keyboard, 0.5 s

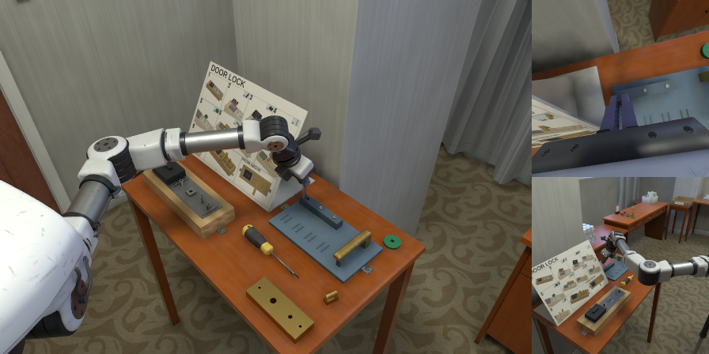R 73 758 861, 34 90 29, 66 0 -75, 7. Base. Camera 865, -2 65 76, 100 4 0

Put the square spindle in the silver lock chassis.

> a113 r35 s11 x6
